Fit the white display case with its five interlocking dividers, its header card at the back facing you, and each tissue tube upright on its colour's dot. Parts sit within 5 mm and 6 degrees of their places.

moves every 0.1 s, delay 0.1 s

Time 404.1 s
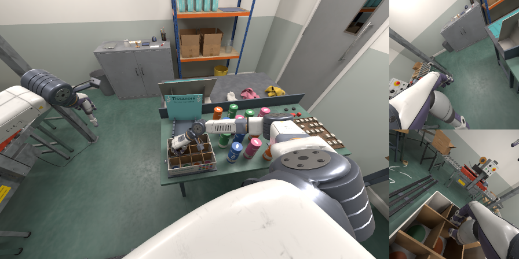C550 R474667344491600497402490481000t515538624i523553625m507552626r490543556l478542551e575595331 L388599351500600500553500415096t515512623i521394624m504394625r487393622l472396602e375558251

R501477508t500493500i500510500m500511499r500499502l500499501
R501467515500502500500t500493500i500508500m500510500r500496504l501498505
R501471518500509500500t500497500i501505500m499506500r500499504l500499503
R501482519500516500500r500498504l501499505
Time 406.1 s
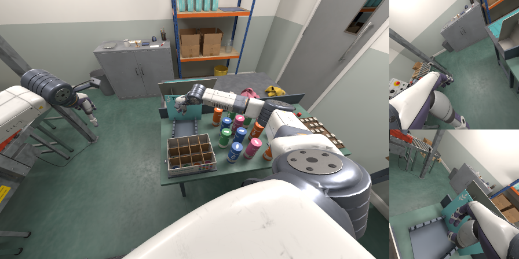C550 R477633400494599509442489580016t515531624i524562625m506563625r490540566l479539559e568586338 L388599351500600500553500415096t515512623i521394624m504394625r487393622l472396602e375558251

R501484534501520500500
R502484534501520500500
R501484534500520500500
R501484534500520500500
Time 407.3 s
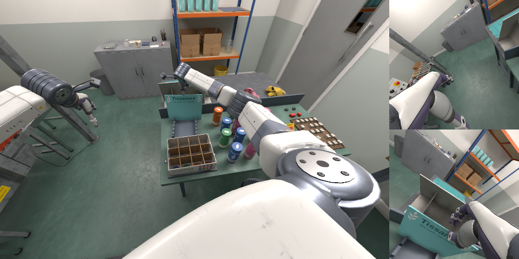C550 R479621430499599512498488599016t515531624i524562625m506563625r490540566l479539559e542581344 L388600351500600500553500415096t515512623i521394624m504394625r487393622l472396602e375558251

hold
hold
R500500500
hold
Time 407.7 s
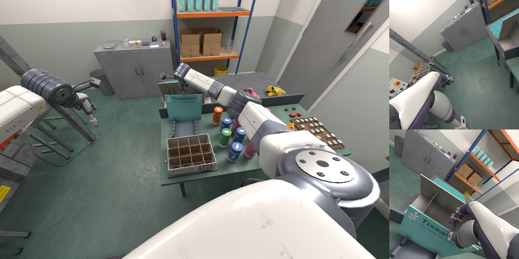C550 R479621430499599513498487599016t515531624i524562625m506563625r490540566l479539559e542581344 L388600351500600500553500415096t515512623i521394624m504394625r487393622l472396602e375558251

hold
R500511502
R500521503e497503499
R500527502499500500500
R500523502
R500515500
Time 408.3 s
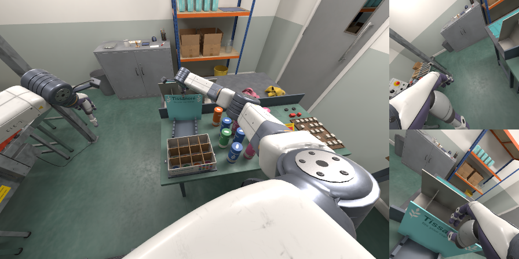C550 R479629431499599512498488599016t515531624i524562625m506563625r490540566l479539559e541584343 L388600351500600500553500415096t515512623i521394624m504394625r487393622l472396602e375558251

R500506500
hold
Rt500503500i500496500m500495500
hold
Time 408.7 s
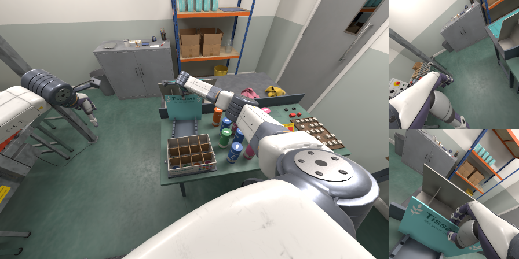C550 R479632431499599512498488599016t515531624i524562625m506562625r490540566l479539559e541584343 L388600351500600500553500415096t515512623i521394624m504394625r487393622l472396602e375558251

Rt500503500i500496500m500495500
Rt500503500i500496500m500495500
Ri500496500m500495500
Rt500503500i500496500m500495500
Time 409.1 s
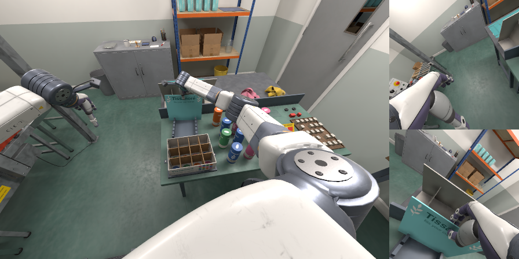C550 R479632431499599512498488599006t515535624i524556625m506556625r490540566l479539559e541584343 L388600351500600500553500415096t515512623i521394624m504394625r487393622l472396602e375558251

Rt500503501i500495500m500496500
Rt500503501
R500501500t500502499i500500499m500499499
R500501500t501506497i499499499m500497498r500500498l500500499
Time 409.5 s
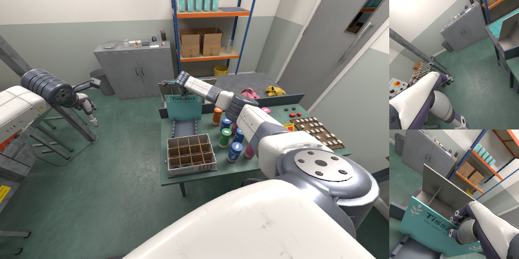C550 R479631431499599512498488599001t515536625i524552626m506552626r490540566l479539559e541584343 L388600351500600500553500415096t515512623i521394624m504394625r487393622l472396602e375558251

Rt501509496i499497498m500495497r500500497l501500497
Rr500500497
Ri499496499r500500497l501501497
Rm499495498r500500497
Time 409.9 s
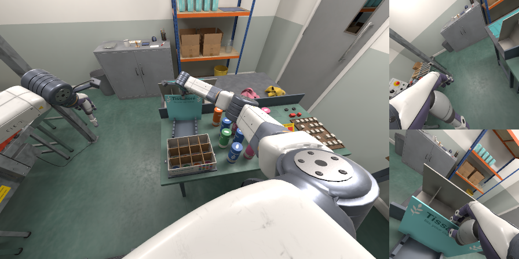C550 R479632431499599512498488599000t515538624i524552625m507552625r490540563l479539557e541584343 L388600351500600500553500415096t515512623i521394624m504394625r487393622l472396602e375558251

Rr500500497l500500498
Rr500500497l500500498
hold
Rr500501497l500501498
R500493500
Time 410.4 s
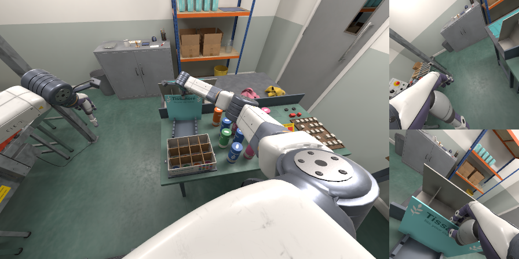C550 R479632431499599512498488599000t515538624i523552625m506552625r490540559l479540553e541584343 L388600351500600500553500415096t515512623i521394624m504394625r487393622l472396602e375558251

R500481500
R500467498r500501498l500501498
R500456494
R502457482500499499500
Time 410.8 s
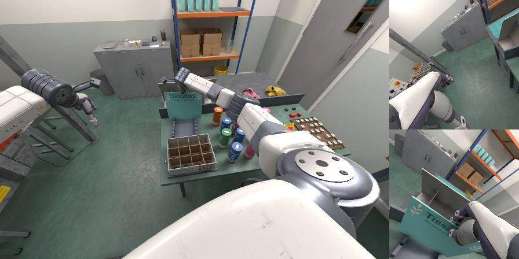C550 R479623430499599512498488599000t515538624i523552625m506552625r490541557l478542551e542581344 L388600351500600500553500415096t515512623i521394624m504394625r487393622l472396602e375558251

R503468465500498498500r499502499
R505482451500497497500e533500497
R505488445500496497500e533501496
R506490444500496497500e530501495
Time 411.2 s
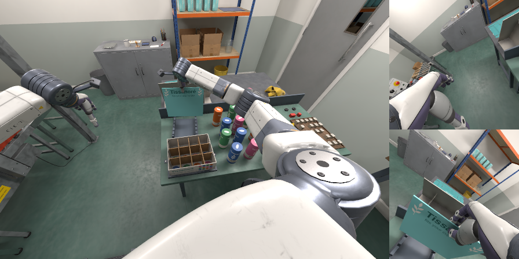C550 R480611416502599513495487599000t515538624i523552625m506551625r490543555l478542551e554580344 L388600351500600500553500415096t515512623i521394624m504394625r487393622l472396602e375559251

R505490444499496497500e525500495
R505490445499496497500e520498496
R504491444499496497500
R504490444499497498500
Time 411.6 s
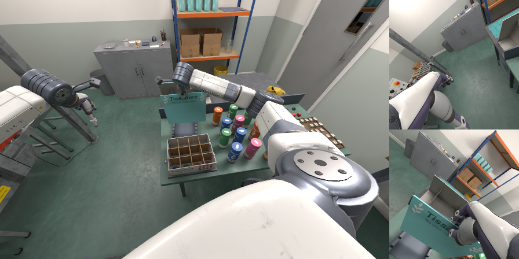C550 R482607394504599514489487598000t515538624i523552625m506551625r490543555l478542551e563579342 L388600351500600500553500415096t515512623i521394624m504394625r487393622l472396602e375559251

R505490445499497498500
R504495452499497498500
R503503465499497498500
R501507480
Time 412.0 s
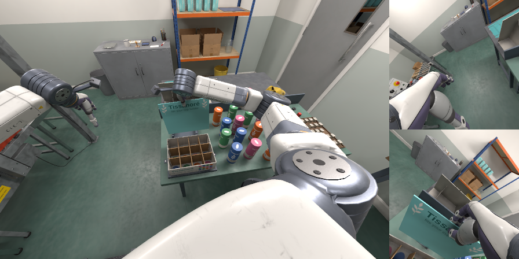C550 R484604374506599514484487598000t515538624i523552625m506551625r490543555l478542551e566580341 L388599351500600500553500415096t515512623i521394624m504394625r487393622l472396602e375558251

hold
R500503498500500499500
hold
hold
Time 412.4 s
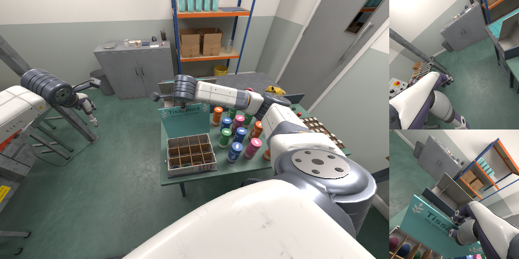C550 R484605370507599514483488598000t515538624i523552625m506551625r490543555l478542551e566581340 L388600351500600500553500415096t515512623i521394624m504394625r487393622l472396602e375558251

hold
hold
hold
R500504501500499501500
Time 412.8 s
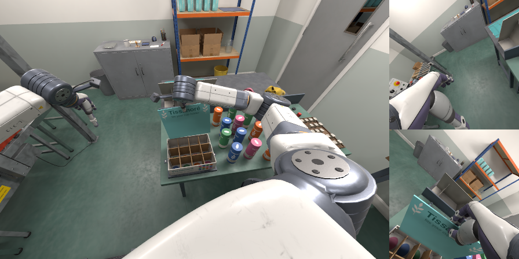C550 R484605370508599514483488598000t515538624i523552625m506551625r490543555l478542551e566581340 L388599351500600500553500415096t515512623i521394624m504394625r487393622l472396602e375558251

R500508501500497501500
R501509501
R500508502501497500500
R498506507
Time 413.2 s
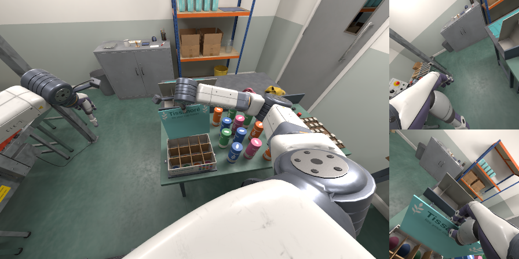C550 R484608371506599514480487597000t515538624i523552625m506551625r490543555l478542551e568582339 L388599351500600500553500415096t515512623i521394624m504394625r487393622l472396602e375558251

R497504510500498500500
R494502507
R492501501500500501500e494499502
R490501498e493499503
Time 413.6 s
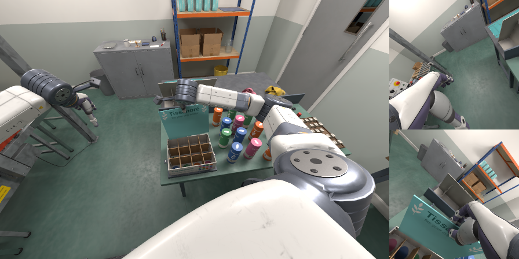C550 R482610373506599514478487597000t515538624i523552625m506551625r490543555l478542551e567582339 L388600351500600500553500415096t515512623i521394624m504394625r487393622l472396602e375558251

R492502498500500501500
R498506499500500502500
R504509500499500503500
R509511501499500503500t500508498i500498499
